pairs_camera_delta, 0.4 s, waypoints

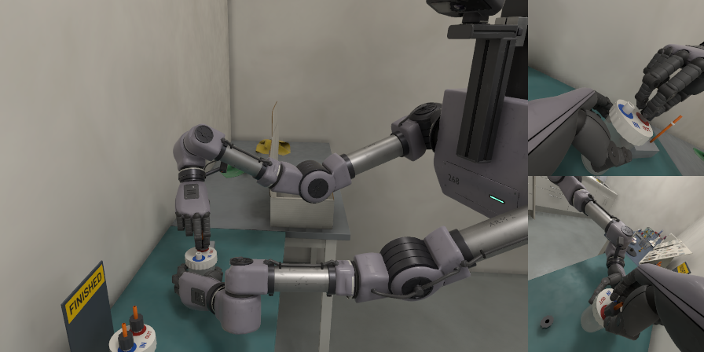R -147 151 922, 0 94 33, 19 33 -93, 27, tips 15 26 124, 22 68 126, 5 68 126, -11 40 66, -27 37 59. L -147 225 922, 0 -7 100, 100 1 0, 56, tips 15 -13 124, 24 -84 125, 5 -85 125, -14 -84 121, -34 -77 109. Base. Camera 594, 0 -94 -33

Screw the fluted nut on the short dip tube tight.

R: position x=+1 y=+1 z=+0 rotation rx=+0.1 ry=+0.3 rz=+0.0 grip=-11 thumb thumb_x=+0 thumb_y=+5 thumb_z=+0 index index_x=-1 index_y=-6 index_z=+0 middle middle_x=+0 middle_y=-6 middle_z=+0 ring ring_x=+0 ring_y=+0 ring_z=+0 little little_x=+0 little_y=+0 little_z=+0 | L: position x=+3 y=+5 z=+2 rotation rx=+0.0 ry=+0.0 rz=-0.2 grip=-14 thumb thumb_x=+6 thumb_y=-58 thumb_z=-27 index index_x=-2 index_y=+35 index_z=-8 middle middle_x=+0 middle_y=+21 middle_z=-5 ring ring_x=-1 ring_y=+9 ring_z=+0 little little_x=+0 little_y=+0 little_z=+0 | base forward=+0 left=+0 turn_left=+0.0
